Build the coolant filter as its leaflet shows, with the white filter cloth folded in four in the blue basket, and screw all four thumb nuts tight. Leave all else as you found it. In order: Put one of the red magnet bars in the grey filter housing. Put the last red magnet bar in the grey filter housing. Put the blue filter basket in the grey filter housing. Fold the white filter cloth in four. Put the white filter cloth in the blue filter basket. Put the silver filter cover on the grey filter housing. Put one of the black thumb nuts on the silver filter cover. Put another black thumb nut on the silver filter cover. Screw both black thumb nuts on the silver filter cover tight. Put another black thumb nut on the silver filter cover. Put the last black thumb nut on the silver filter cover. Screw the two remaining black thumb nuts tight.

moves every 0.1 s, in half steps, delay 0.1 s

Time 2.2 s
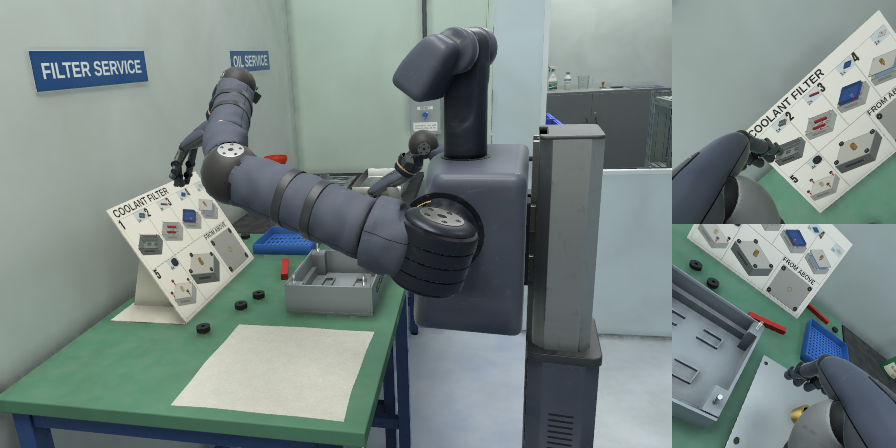C516 R523603604500600500405500533096t515488623i521606624m504606625r487607622l472604602e606606596 L425558550500600500595500468096t515512623i521394624m504394625r487393622l472396602e455540467

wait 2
Ri501500500r500489501l500498501
Ri502500500m501500500r500458494l502476507
Ri502500500m502500500r502437467l506446496
Rm502500500r503451448l507440468
Rl505463455
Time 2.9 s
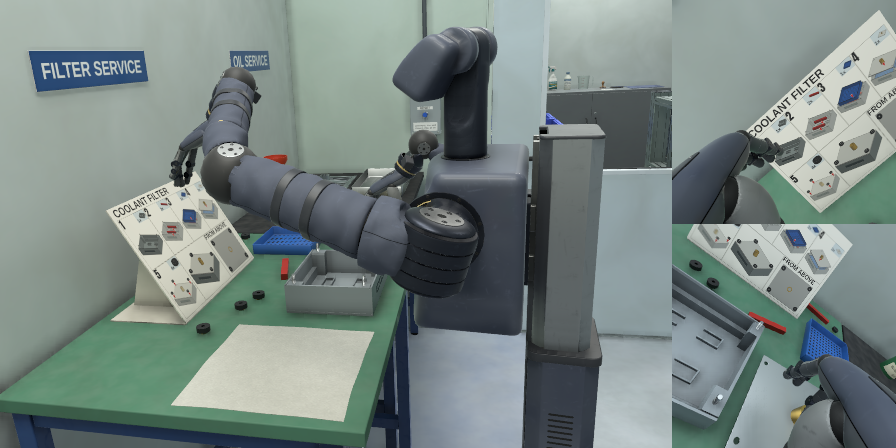C516 R523603604500600500405500533096t515488623i523605624m505606625r489549601l476561605e606606596 L425558550500600500595500468096t515512623i521394624m504394625r487393622l472396602e455540467

Rl501490466
Rl500500486
Rt500501500i500498501m500499500r500500495l500501494
R492500501500498500500t500509501i500488501m500491500
R478500502500494500500t500511501i500486501m500488500
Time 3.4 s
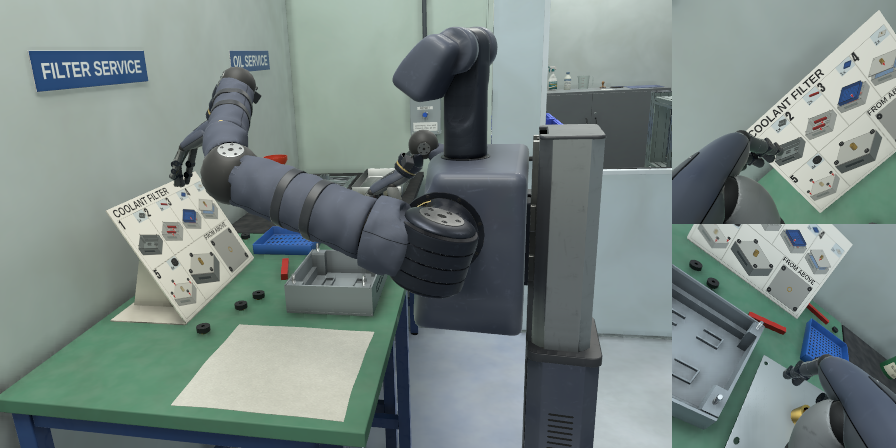C516 R523603604500600500405500532096t515489623i523604625m506605625r490540568l478539561e606606596 L425558550500600500595500468096t515512623i521394624m504394625r487393622l472396602e455540467

R462500502500492500500t500514501i501489500m500488500
R445500505500490500500t500512500i501490500m500488500
R437502506500488500500t500513500i500489500m500488500
R435504505500490500500t500513500i500489500m500488500
R435504505500492502500t500512500i500489500m500488500
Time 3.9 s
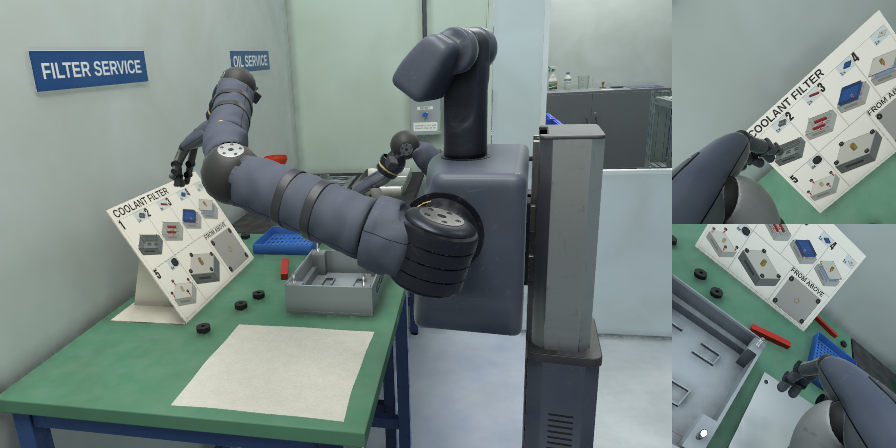C516 R510603605501600500403501524059t515510624i524583626m506585625r490540566l479539560e602598604 L425558550500600500595500468096t515512623i521394624m504394625r487393622l472396602e455540467

R435504505502492502500t500510500i500489500m500488500
R435504503502492502500t500508500i500494500m500495500
R435506503500492502500t500502500i500496500m500495500
R435508505500492502500t500503500
R435508505500492502500t500502499i500497499m500497499l500500499
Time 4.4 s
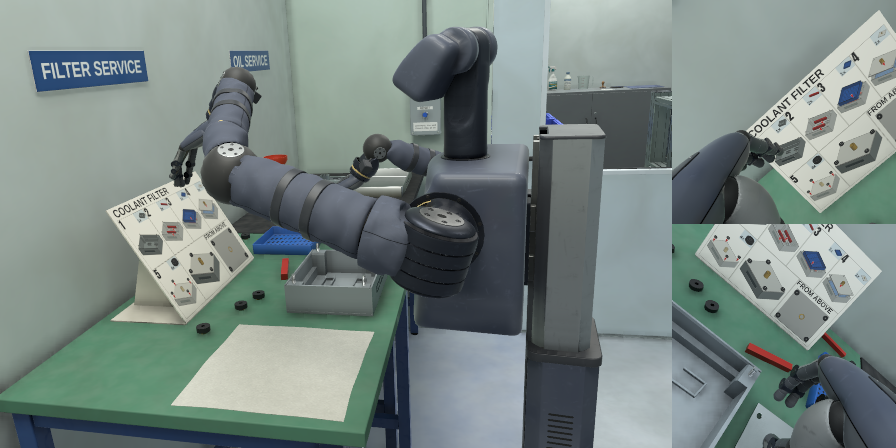C516 R493605606501600500401501517035t515522624i524571626m506572625r490540566l479539560e593582614 L425558550500600500595500468096t515512623i521394624m504394625r487393622l472396602e455540467

R437510506500494502500t501509498i499494498m500495498r500500498l500500498
R437512504500494502500t500501500i500501500m500499500r500501500l501500500
R435514503500492502500i500502501m500501501e445402510
R435516503500492502500r500500501l500500501e437416506
R437518504500492502500e432432501
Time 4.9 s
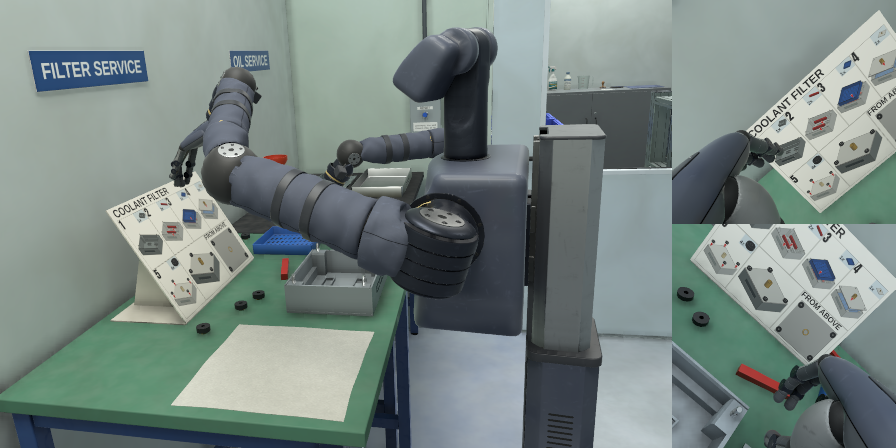C516 R476608608501600500400501510030t515525624i524570626m506569625r490540566l479539559e581557620 L425558550500600500595500468096t515512623i521394624m504394625r487393622l472396602e455540467

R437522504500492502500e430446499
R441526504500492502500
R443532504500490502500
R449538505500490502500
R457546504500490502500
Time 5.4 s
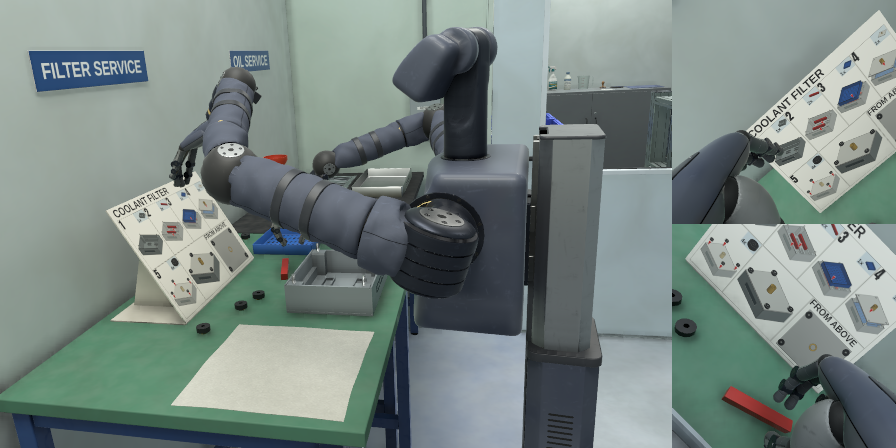C516 R461615609501600500400501502031t515524624i524570626m506570625r490540566l478539560e562543619 L425558550500600500595500468096t515512623i521394624m504394625r487393622l472396602e455540467

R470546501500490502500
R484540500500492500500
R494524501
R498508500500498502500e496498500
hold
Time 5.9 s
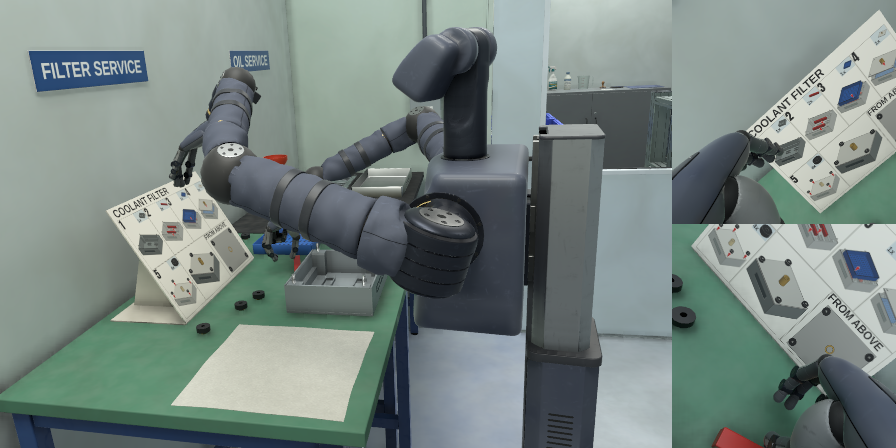C516 R455624609501600500400501495031t515524624i524570626m506570625r490540566l478539560e552544619 L425558550500600500595500468096t515512623i521394624m504394625r487393622l472396602e455540467

hold
R504500500
R513496507500498500500
R529492515500496500500
R548490527500494500500
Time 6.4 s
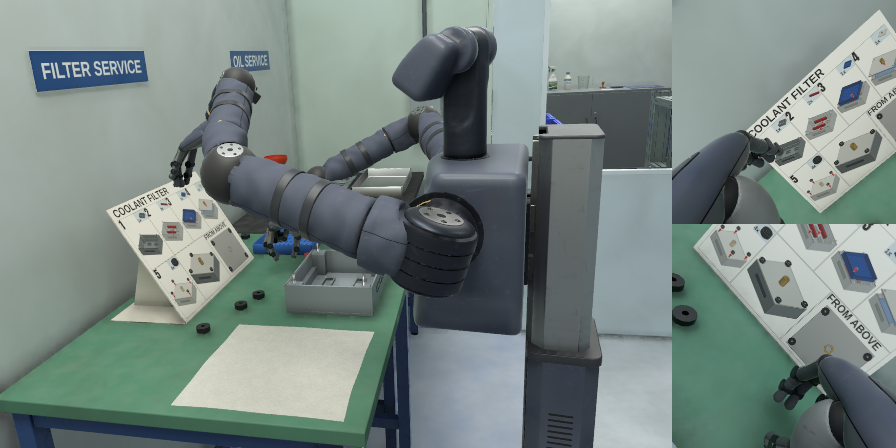C516 R457624610500600500400500494031t515524624i524570626m506570625r490540566l478539560e553544619 L425558550500600500595500468096t515512623i521394624m504394625r487393622l472396602e455540467

R559492532500494500500
R552504527500494500500
R532514517
R515512508500498498500
R504504502
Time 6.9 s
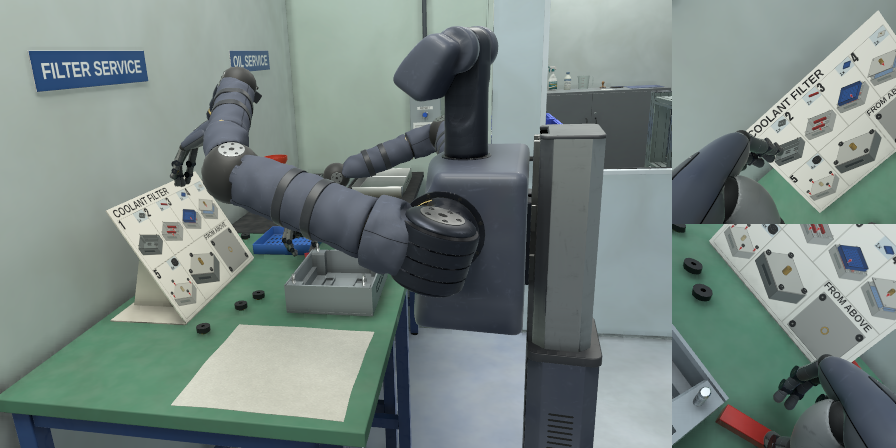C516 R468624617499600500401499490031t515524624i524570626m506570625r490540566l478539560e567551621 L425558550500600500595500468096t515512623i521394624m504394625r487393622l472396602e455540467

hold
hold
R506504503500498500500
R511510507
R515522510
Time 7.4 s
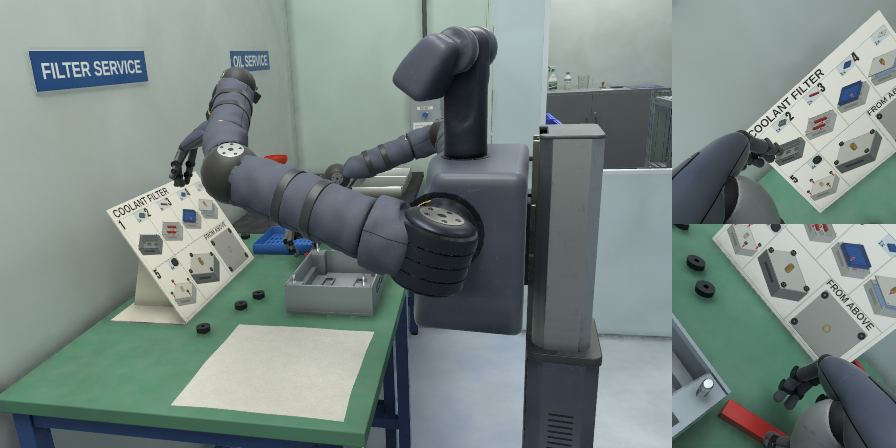C516 R469625617500600500401500489031t515524624i524570626m506570625r490540566l478539560e568551621 L425558550500600500595500468096t515512623i521394624m504394625r487393622l472396602e455540467

R511530507500498500500
R508530503
R502522500
R500512500
hold
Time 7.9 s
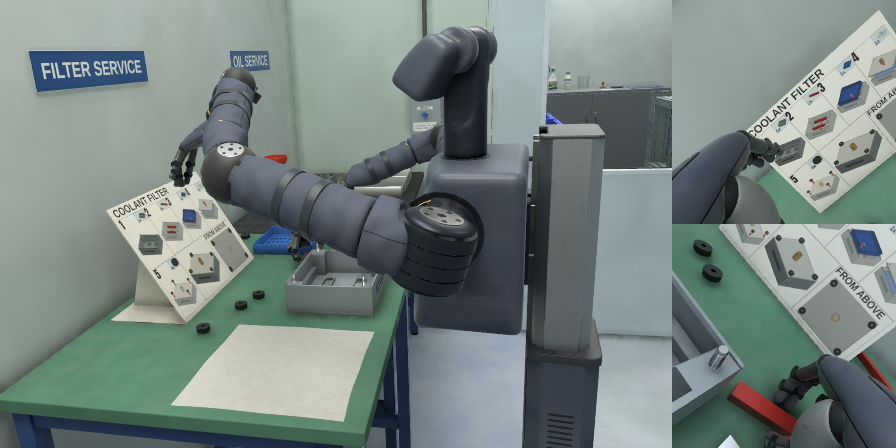C516 R471632619500600500401500488031t515524624i524570626m506570625r490540566l478539560e569554621 L425558550500600500595500468096t515512623i521394624m504394625r487393622l472396602e455540467

hold
Rt500504500i500495500m500496500
Rt500505500i500494500m500495500
Rt500505500i500494500m500495500
Rt500504500i500494500m500495500
Rt500504500i500494500m500495500
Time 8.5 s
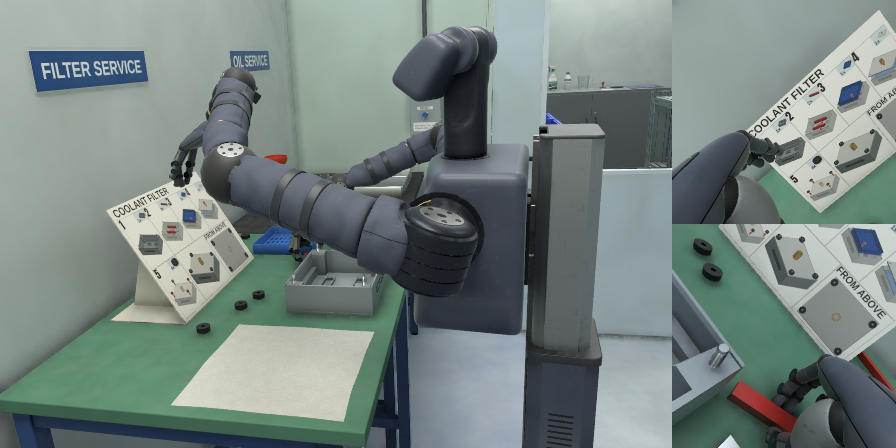C516 R471632619500600500401500488020t515529624i524563626m506565625r490540566l478539560e568554621 L425558550500600500595500468096t515512623i521394624m504394625r487393622l472396602e455540467

Rt500504500m500495500
Rt500499500i500499499m500495500
Rt500504499i499495499m500498499
Rt501511497i499493498m500496498r500500498l500500498
Rt501518494i499490497m500494496r500500497l501500497
Rt501518494r500500497
Rt501518494i498490497m500493497r500500497l501501497
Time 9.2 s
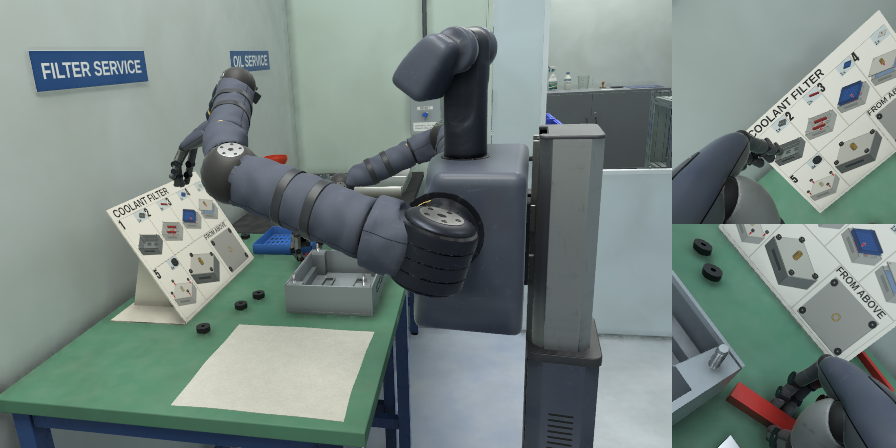C516 R471632619500600500401500488014t515531624i524559626m506560625r490540564l479539558e568554621 L425558550500600500595500468096t515512623i521394624m504394625r487393622l472396602e455540467

Rr500500497
Rr500500497l500500498
Rr500500497l500500498
R500498500
R500488500t502518494r500501497l500501498
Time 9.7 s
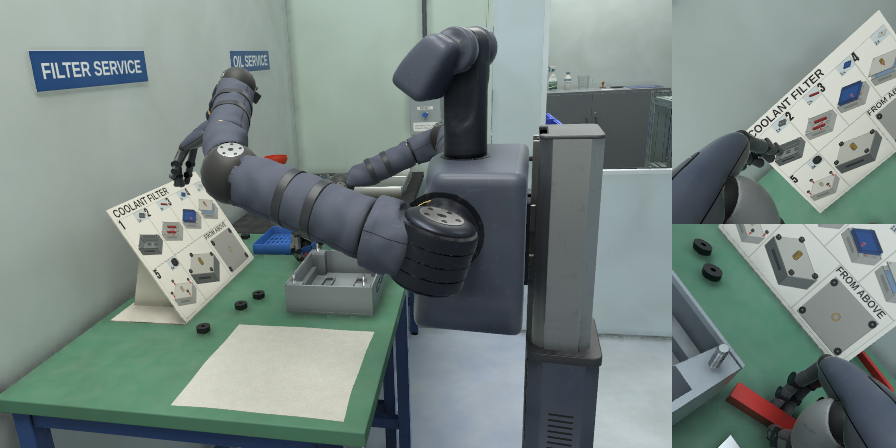C516 R471632619500600500401500488013t515532624i524559626m507560625r491540560l479540554e568554621 L425558550500600500595500468096t515512623i521394624m504394625r487393622l472396602e455540467

R498474498
R486450495
R473432487r499501499l500501499
R463422468
R463426448
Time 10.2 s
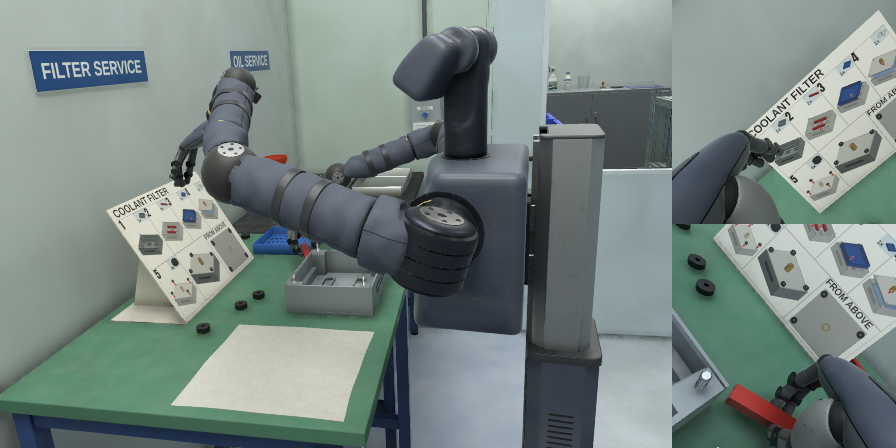C516 R468623618500600500401500488013t515532624i524559626m507560625r490541557l479541552e568551621 L425558550500600500595500468096t515512623i521394624m504394625r487393622l472396602e455540467

R473442425i498489496r500502499
R487456410
R498470403
R504478400
R510484399
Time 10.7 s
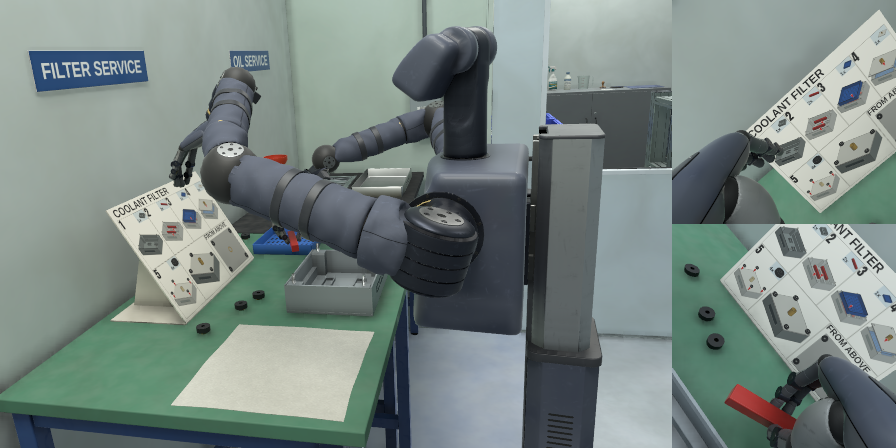C516 R463609598500600500401500488013t515532624i524559626m507560625r490543556l478541551e562540619 L425558550500600500595500468096t515512623i521394624m504394625r487393622l472396602e455540467

R514484399
R518480401
R521474408
R520472426t504518494i498490496m499492496
R513474449
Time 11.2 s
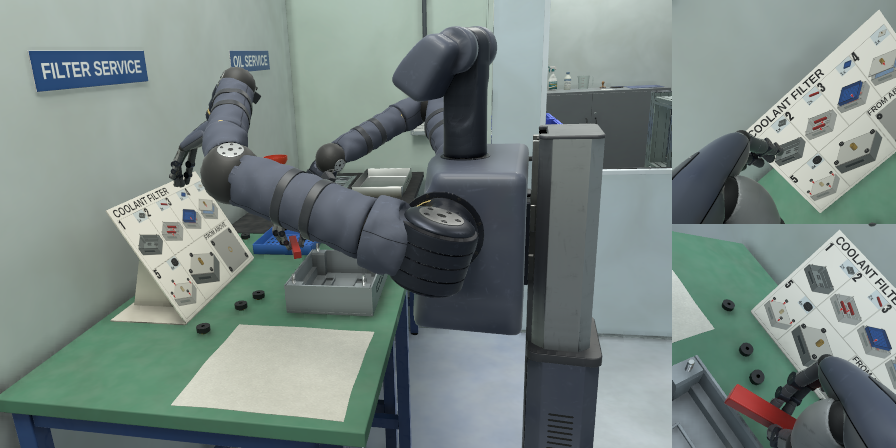C516 R467604572500600500401500488013t515532624i524559626m507560625r490543556l478541551e557530614 L425558550500600500595500468096t515512623i521394624m504394625r487393622l472396602e455540467

R509484475
hold
hold
R500500500
B499500499
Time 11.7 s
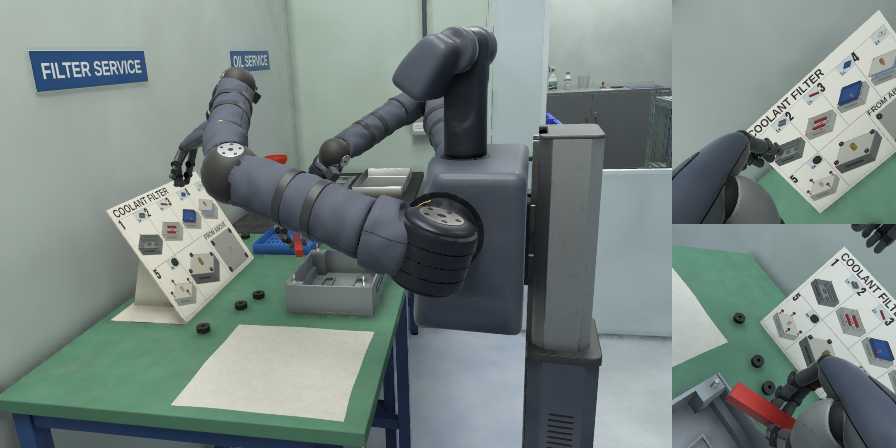C516 R469601566500600500401500488013t516532624i524559626m506560625r490543556l478541551e556527613 L425558550500600500595500468096t515512623i521394624m504394625r487393622l472396602e455540467

B495500491
B488500476
B479501459
L512494503 B472501445
R510496501 B467502436
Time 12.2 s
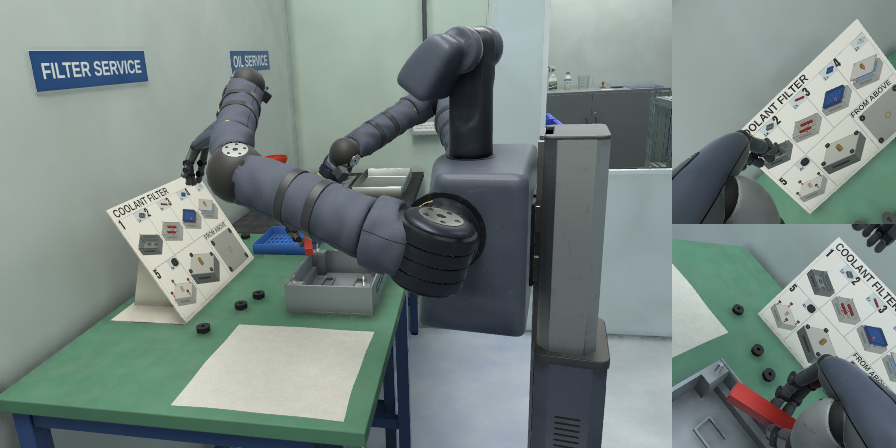C516 R478601569501600500400501494013t516532624i524559626m506560625r490543556l478541551e568527611 L433559557501600500592499462096t515512623i521394624m504394625r487393622l472396602e458540472

R506496501 B464502430
L500500498 B463502430
B465502435
B470502444
B477501457
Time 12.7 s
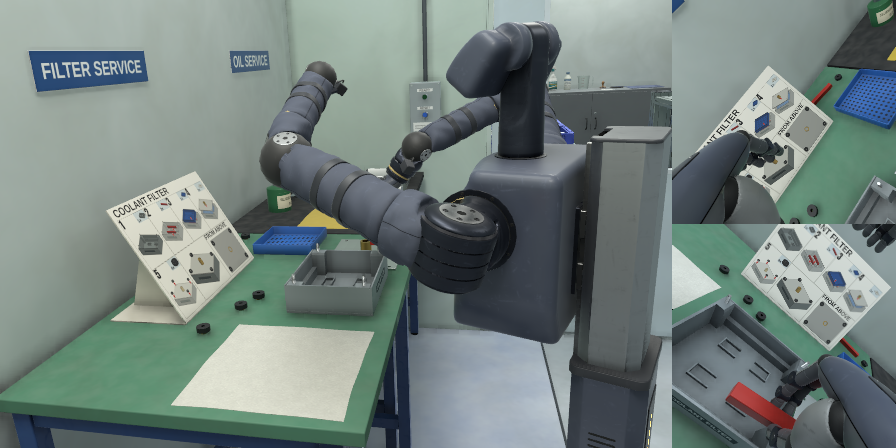C516 R520601579500600500402500519013t516532624i524559626m506560625r490543556l478541551e617527597 L473558578500600500580500440096t515512623i521394624m504394625r487393622l472396602e476540489

L494502499 B486501474
R492500499
R490500499 L488504499
hold
hold
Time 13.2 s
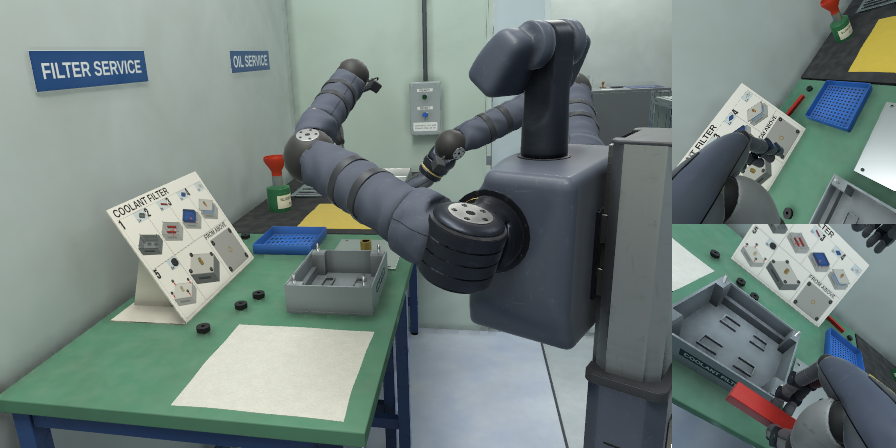C516 R534601580500600500404500527013t516532624i524559626m506560625r490543556l478541551e632527590 L487559582500600500575500434096t515512623i521394624m504394625r487393622l472396602e483540494

R504498498
Rt502518494m499493497
hold
hold
hold
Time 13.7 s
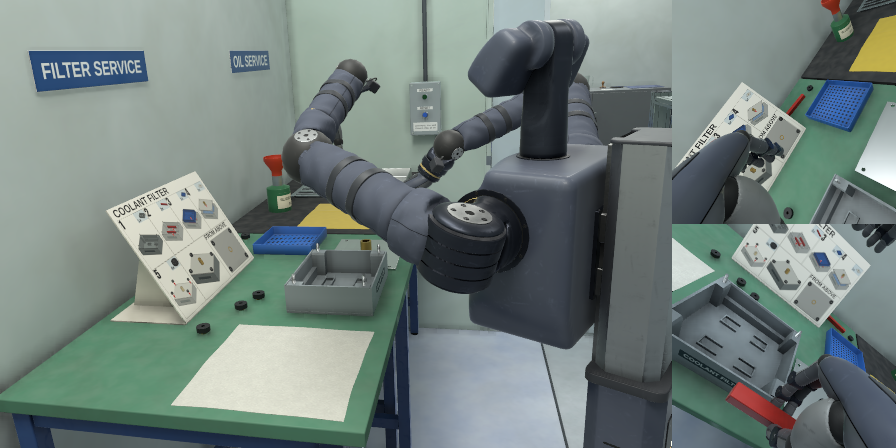C516 R534601580500600500404500527013t516532624i524559626m506560625r490543556l478541551e632527590 L488558582500600500575500434096t515512623i521394624m504394625r487393622l472396602e483540494

Re505526511
Re510548519
Re510556521
Re508552519
Re506550517
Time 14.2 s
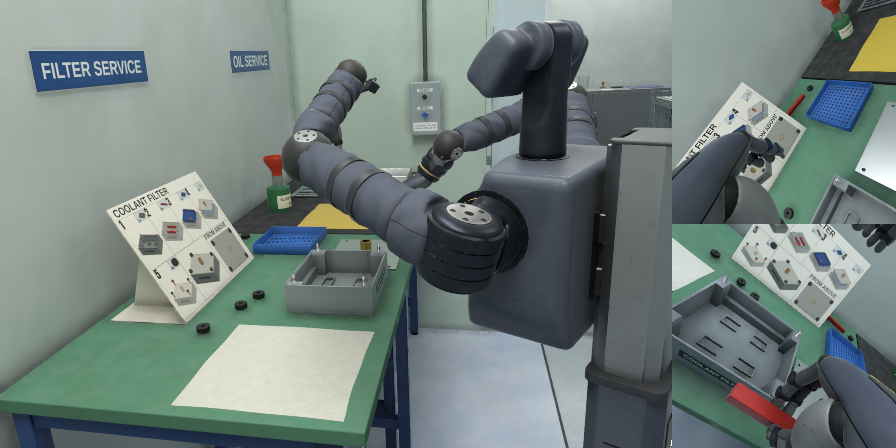C516 R534601580500600500404500527013t516532624i524559626m506560625r490543556l478541551e634535593 L488558582500600500575500434096t515512623i521394624m504394625r487393622l472396602e483540494

Re503544512
Re503542510
Re501542510
Re499536508
hold
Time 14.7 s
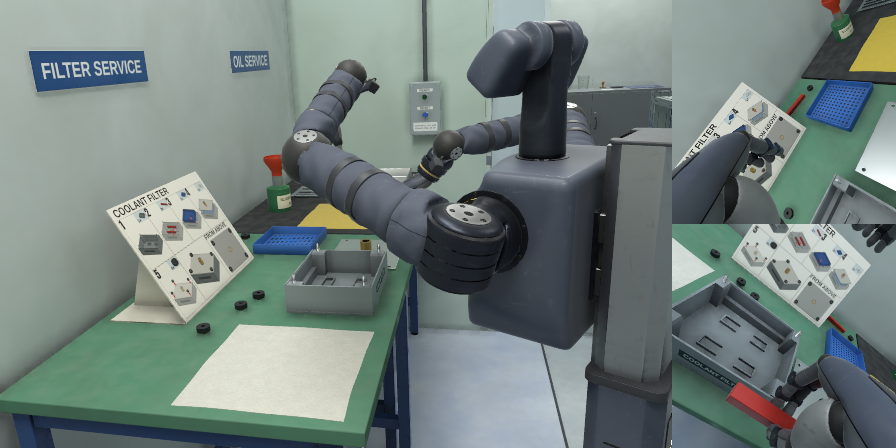C516 R534601580500600500404500527013t516532624i524559626m506560625r490543556l478541551e635547596 L488558582500600500575500434096t515512623i521394624m504394625r487393622l472396602e483540494

hold
hold
hold
hold
R488486495
R471476487500498500500e468468503
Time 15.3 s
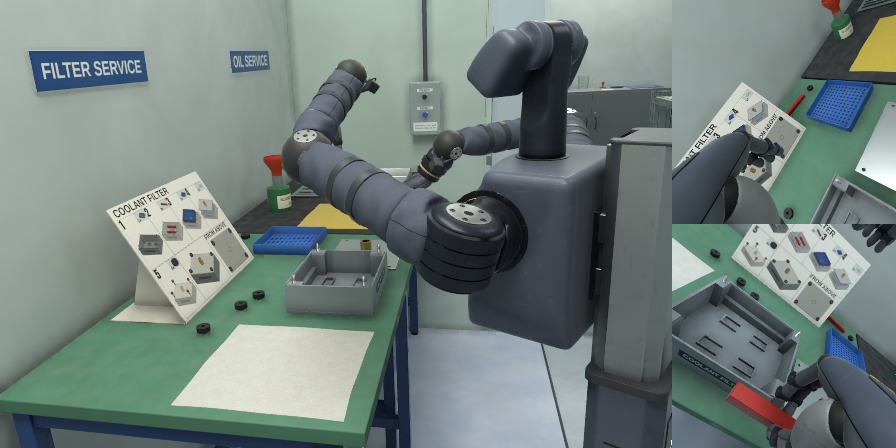C516 R534601580500600500404500527013t516532624i524559626m506560625r490543556l478541551e635549597 L488558582500600500575500434096t515512623i521394624m504394625r487393622l472396602e483540494

R444484474500496500500e436442502
R423506464500496500500e408426497
R416526459e391426489
R419540462500498500500e389438483
R429552467e395470485
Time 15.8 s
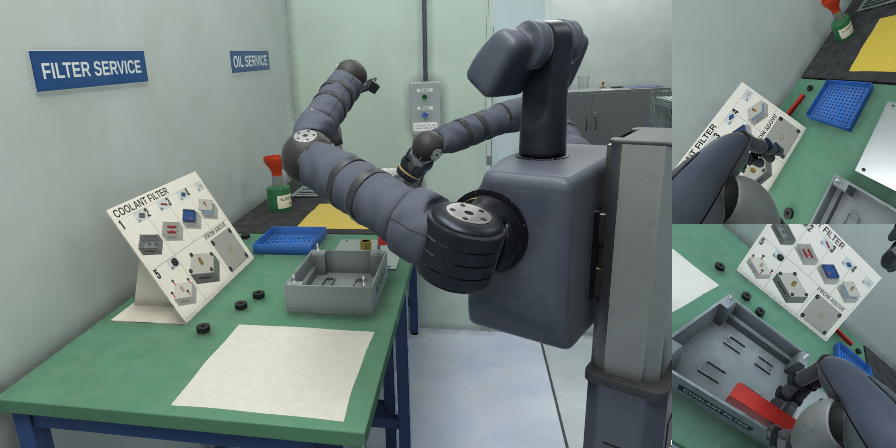C516 R517602572501600500403501525013t516532624i524559626m506560625r490543556l478541551e610532595 L487558582500600500575500434096t515512623i521394624m504394625r487393622l472396602e483540494

R437562471500498500500
R446576474
R456582479500498502500
R475568489500498502500
R492536497
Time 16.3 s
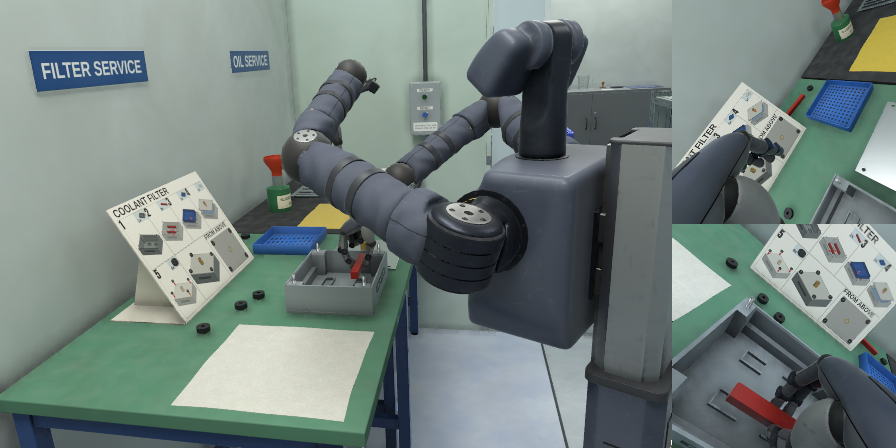C516 R503618565501600500403501523013t516532624i524559626m506560625r490543556l478541551e591535594 L488558582500600500575500434096t515512623i521394624m504394625r487393622l472396602e483540494

R502512498
hold
hold
R500498500
hold
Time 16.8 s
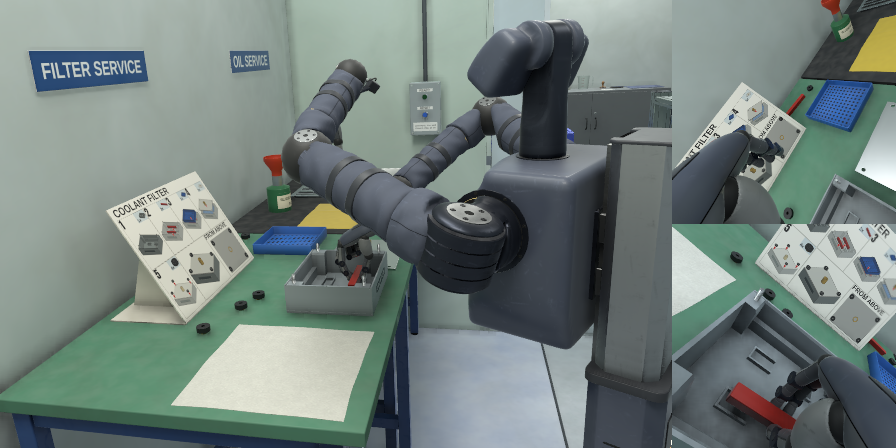C516 R502623565500600500403500522013t516532624i524559626m506560625r490543556l478541551e589538595 L488558582500600500575500434096t515512623i521394624m504394625r487393622l472396602e483540494

R500496500t501518494i498489496m500494498 L500506500
Re506506499 L502514498e500516500
Re510512497 L500524498e502526500
Re513512495 L500530500e502532500
Re511510495 L500530500e500530500
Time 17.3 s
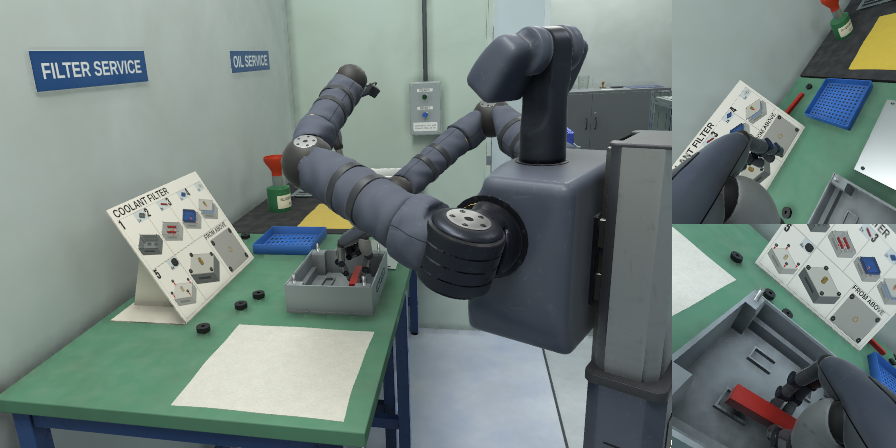C516 R502623565500600500403500522013t514532624i524559626m506561626r490543556l478541551e591540594 L487562582500600500575500434096t515512623i521394624m504394625r487393622l472396602e483545494

Re511510495 L502528500e500530500
R500498498e509510495 L500524498e500524500
R500500498 L500514498e500516500
hold
Rt504518494m500492496
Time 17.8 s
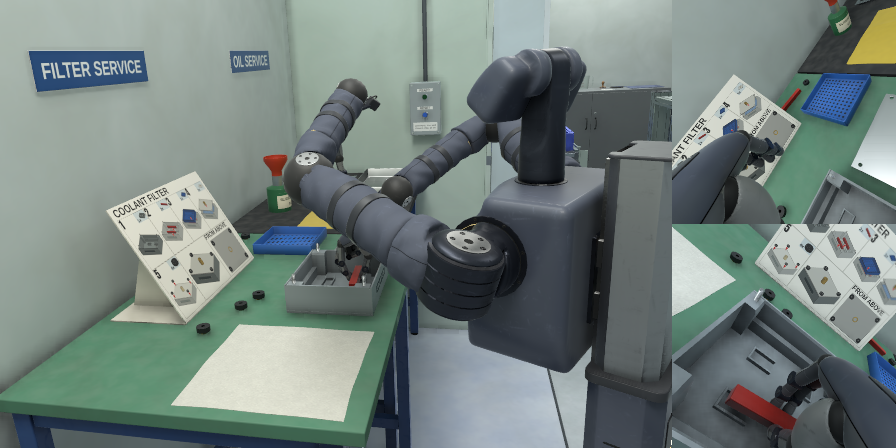C516 R502623565500600500403500522013t514532624i524559626m506561626r490543556l478541551e592543593 L488568582500600500575500434096t515512623i521394624m504394625r487393622l472396602e483550494

hold
hold
R500502500500500502500
R500508500500502502500 L500500500
R502514498500506504500
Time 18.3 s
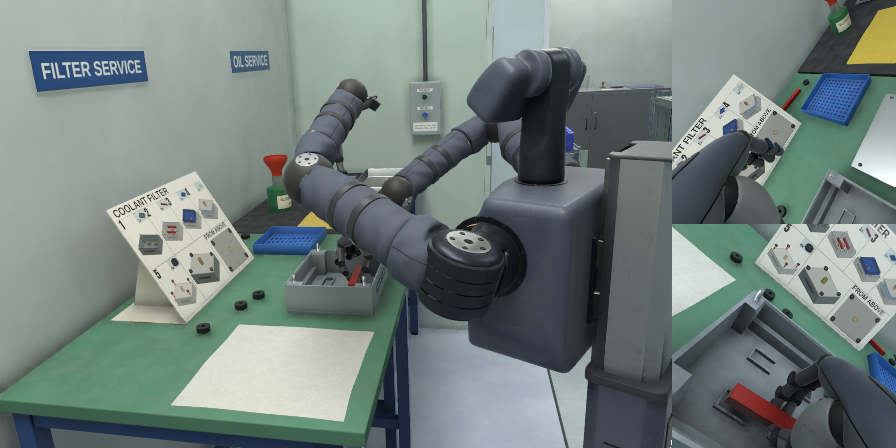C516 R502624565500600500403500522013t515532624i524559626m507560625r490543556l478541551e592543593 L488568582500600500575500434096t515512623i521394624m504394625r487393622l472396602e483550494

R502516498502506504500
R500516498
R500518500
R500516500500502500500
R500510500
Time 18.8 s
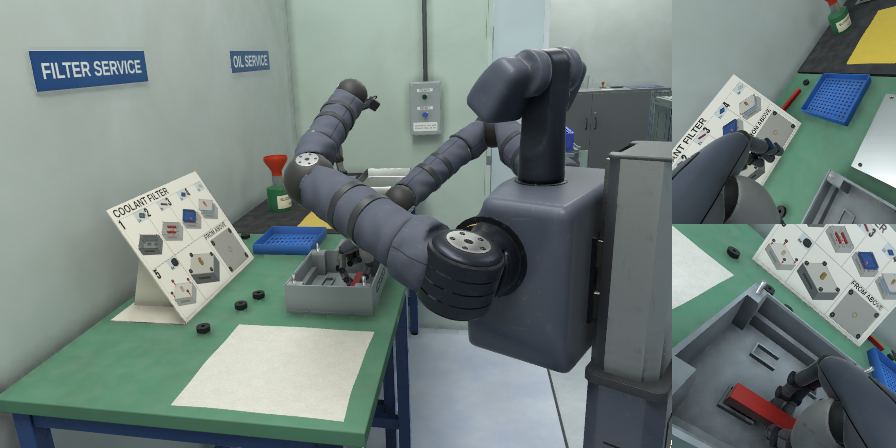C516 R502628565498600500403498525013t515532624i524559626m507560625r490543556l478541551e591546594 L488568582500600500575500434096t515512623i521394624m504394625r487393622l472396602e483550494

hold
R502500498
hold
R500500500
Rt502513496i498492497m499495498
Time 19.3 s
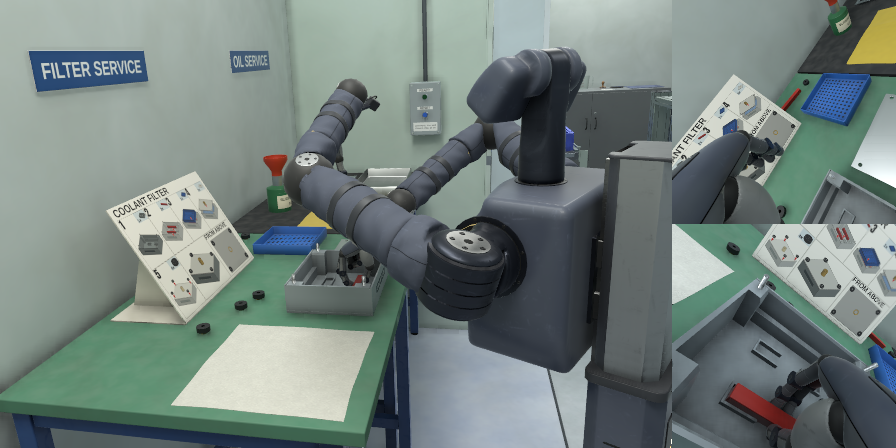C516 R502630565498600500404498526013t515532624i524559626m507560625r490543556l478541551e590547595 L488568582500600500575500434096t515512623i521394624m504394625r487393622l472396602e483550494

Rt501505499i499497499m500498499
Rt500499500i500501500m500501500
Rt500498500i500502500m500502500
Rt500497500i500503500m500503500
Rt500496500i500504500m500504500
Rt500496500i500506500m500505500r500498503l500499502
Rt500499500r500498506l501498506
Rr500498506
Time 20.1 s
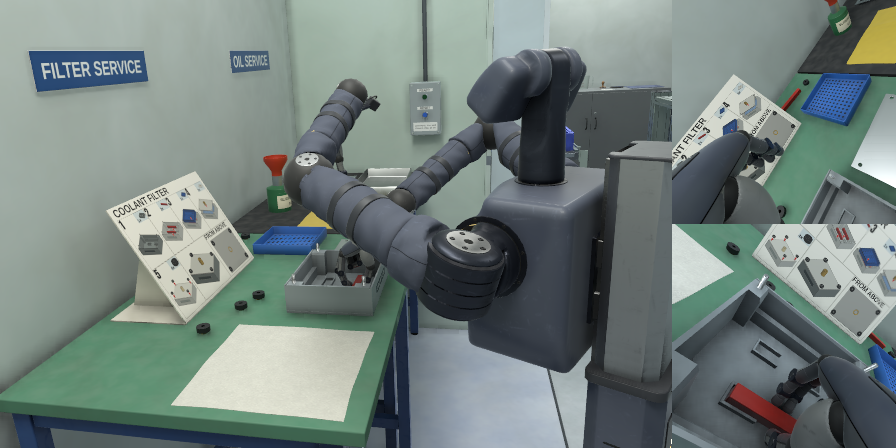C516 R502630565498600500404498526024t515526624i524565626m507565625r490542557l478541552e590547595 L488568582500600500575500434096t515512623i521394624m504394625r487393622l472396602e483550494

Rr500500502l500499502
Rr500500502l500500502
Rr500500502
hold
Rr500500502l500500502
Rr500500502
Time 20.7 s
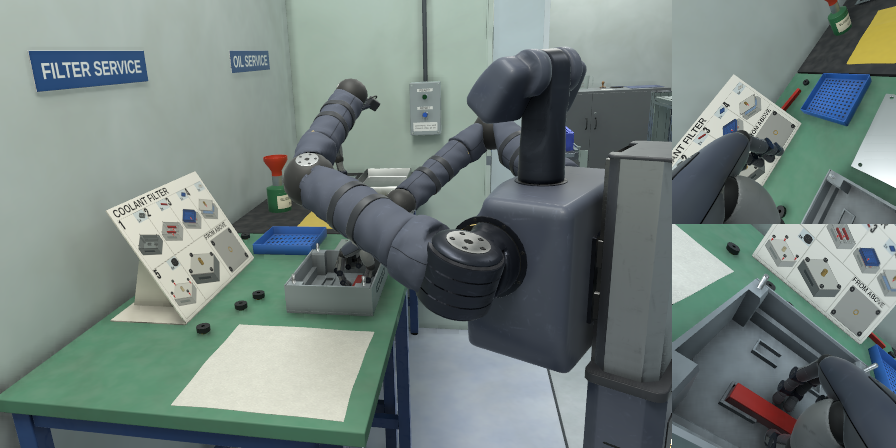C516 R502630565498600500404498526026t515527624i524568626m507567625r490541565l478539559e590547595 L488568582500600500575500434096t515512623i521394624m504394625r487393622l472396602e483550494

hold
R500494500 L500494500
R500484500e502486500 L500484500e500484500
R500472498e500474502 L500472500e498470500
R500462498e500462502 L500462498e498460500
R500454498e502454500 L500456498e500458500
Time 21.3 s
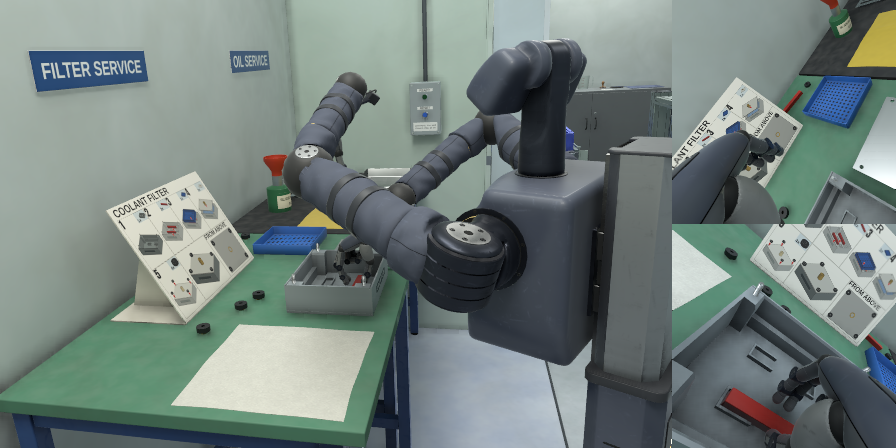C516 R502625565498600500404498526026t515527624i524568626m507567625r490541566l478539560e591544595 L488564582500600500575500434096t515512623i521394624m504394625r487393622l472396602e483547494

R500446500e504448498 L500446498e504452500
R500450500e502452498 L502448500e504454500
R502458500e502458500 L502456500e502458500
R500460500e500458500 L500460500e500460500
R500460500e500460500 L500462500e498460500
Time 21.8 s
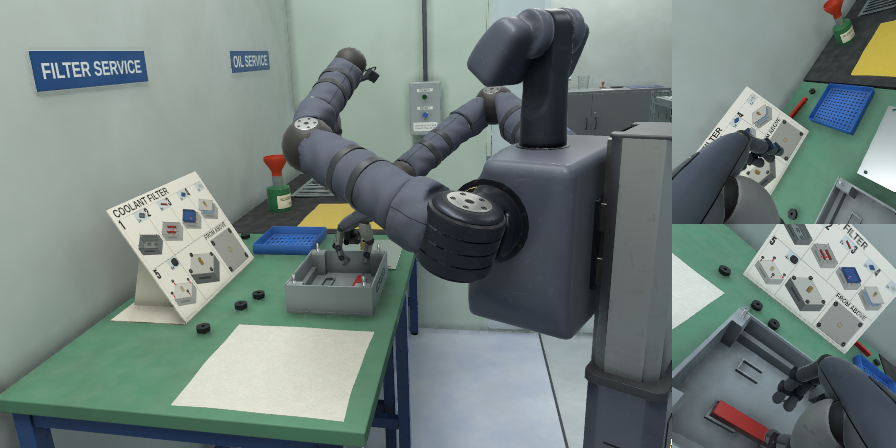C516 R502613565498600500404498526026t515527624i524568626m507567625r490541566l478539560e591532594 L488551582500600500575500434096t515512623i521394624m504394625r487393622l472396602e484535494

R500458500e500458500 L500460500e500458500
R500460500e500460500 L500460500e500460500
R500458500e500458500 L500456500e500460500
R500456498e500458500 L500456500e500458500
R500458500e500458500 L500460500e498458500
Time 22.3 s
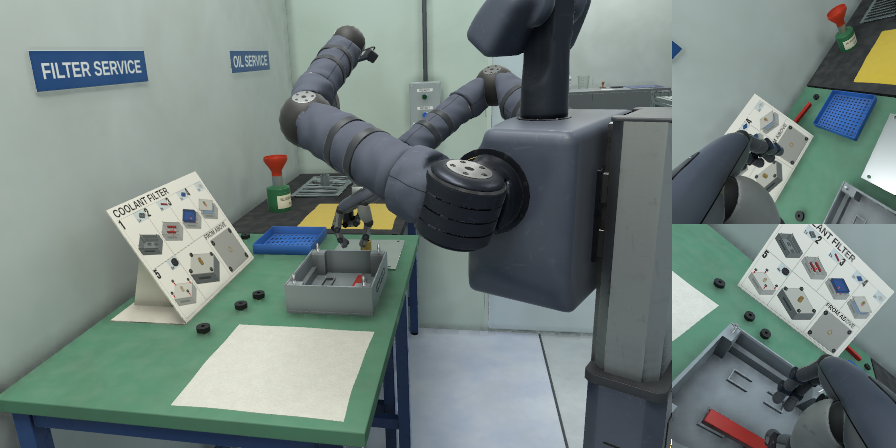C516 R502602565498600500404498526026t515527624i524568626m507567625r490541566l478539560e591521594 L488540582500600500575500434096t515512623i521394624m504394625r487393622l472396602e484524494

R500458500e500458500 L500458498e500456500
R500460500e500460500 L500460498e500460500
R500460498e500462500 L500460500e500462500
R500460500e500460500 L500460500e500460500
R500460500e500458500 L500458500e500458500
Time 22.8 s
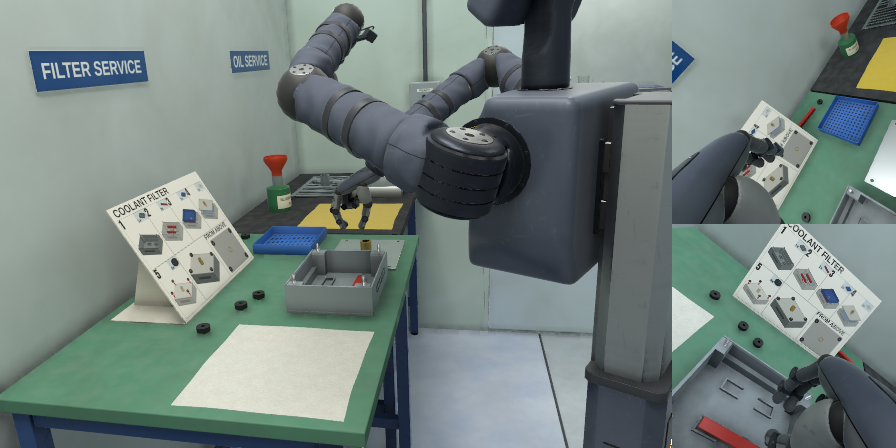C516 R502591565498600500404498526026t515527624i524568626m507567625r490541566l478539560e591510594 L488529582500600500575500434096t515512623i521394624m504394625r487393622l472396602e484513494

R500460500e500458500 L500460500e500460500
R500460498e500460500 L500460500e500460500
R500464500e500464502 L500464500e498462500
R500472500e498468504 L502472498e494466499
R500482500e498480502 L500484498e494478499
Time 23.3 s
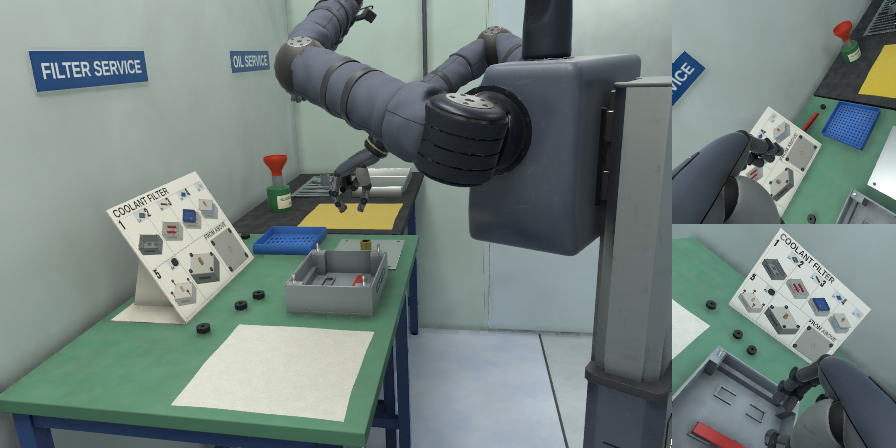C516 R502581565498600500404498526026t515527624i524568626m507567625r490541566l478539560e591499594 L488519582500600500575500434096t515512623i521394624m504394625r487393622l472396602e484502494

Re498492500 L498494500
hold
hold
hold
hold
R502498504
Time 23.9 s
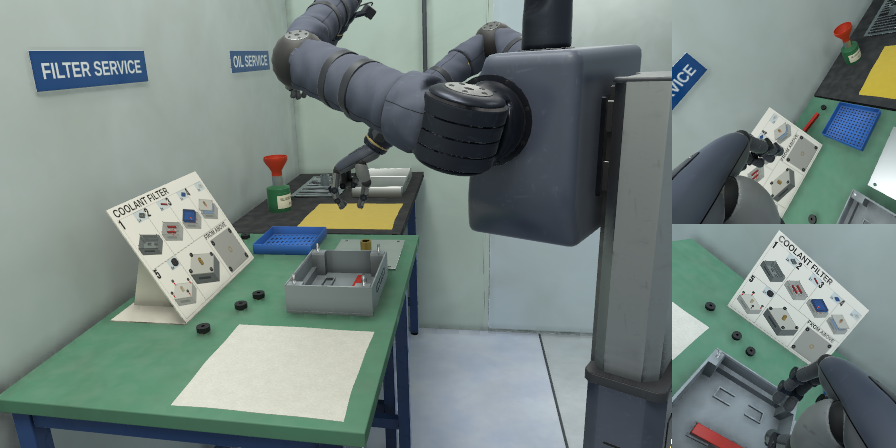C516 R502579565498600500404498526026t515527624i524568626m507567625r490541566l478539560e590497595 L487518582500600500575500434096t515512623i521394624m504394625r487393622l472396602e483500494

R502492518504502500500
R508484541510506501500
R515472568514508501500
R527460593518512500500
R539448614522516498500
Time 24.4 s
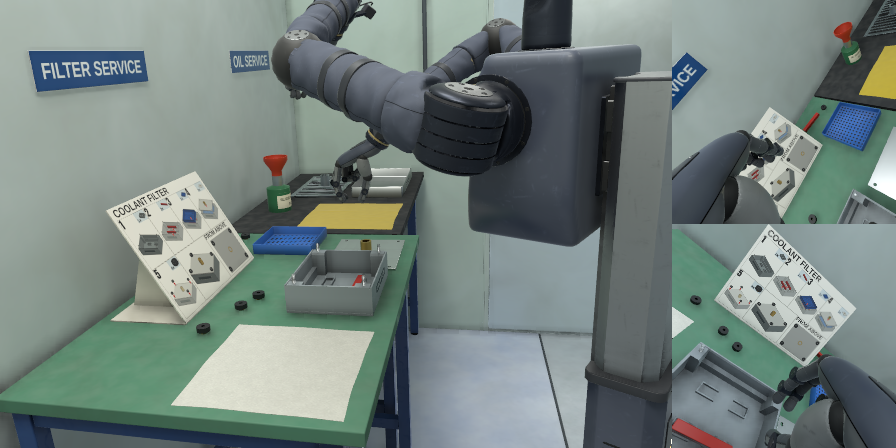C516 R503576573497600506405496529026t515527624i524568626m507567625r490541566l478539560e595495595 L487518582500600500575500434096t515512623i521394624m504394625r487393622l472396602e483499494

R553438630524520496500e576480500
R568430640524522496500
R588424646525524494500
R608422646523526494500
R627424637519528492500
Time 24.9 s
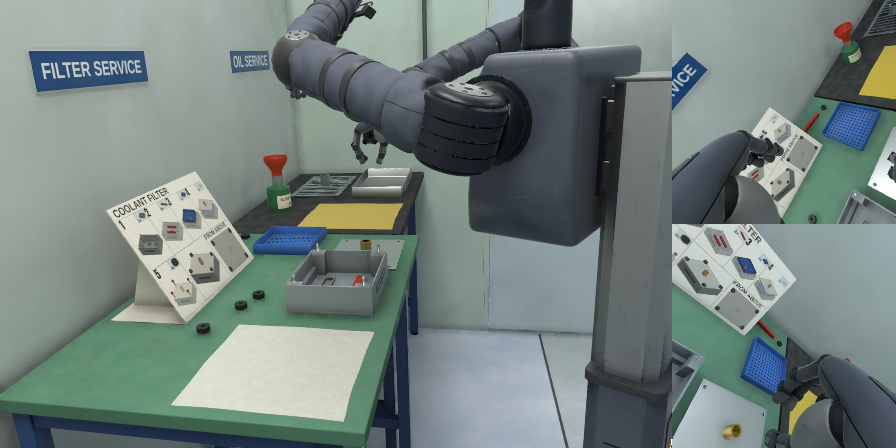C516 R522557613504596529412489546026t515527624i524568626m507567625r490541566l478539560e622489593 L487518582500600500575500434096t515512623i521394624m504394625r487393622l472396602e483499494

R640432625513528491500
R650446608507526491500
R654464590501524492500
R648484569493518493500e595564475
R634506550486512495500e583576476
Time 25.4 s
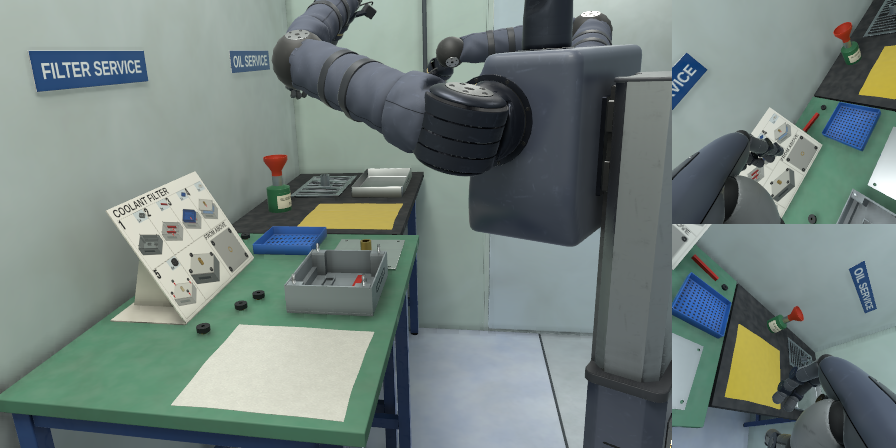C516 R561543642517593533424491565026t515527624i524568626m507567625r490541566l478539560e651500588 L488518582500600500575500434096t515512623i521394624m504394625r487393622l472396602e483500494

R613526532482504496500e562586482
R589542515480498498500e548594485
R562552500478490502500
R535556490478482504500e513598493 Le500500500
R512556483478476504500e498590498
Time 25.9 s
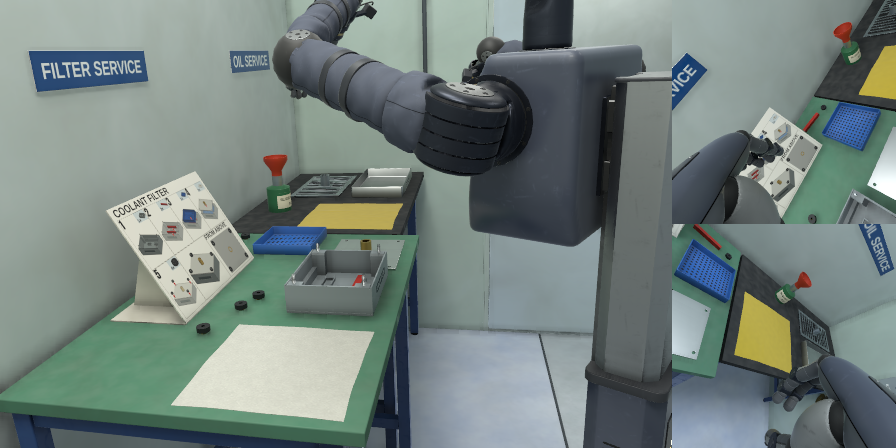C516 R585553647516597516423502564026t515527624i524568626m507567625r490541566l478539560e662527584 L488518582500600500575500434096t515512623i521394624m504394625r487393622l472396602e483499494

R488552479481472506500e484584502
R473546473483468508500e473578505
R461538472485468509500e467570507
R454530473489470509500e463560508
R454522475493472509500e463550508
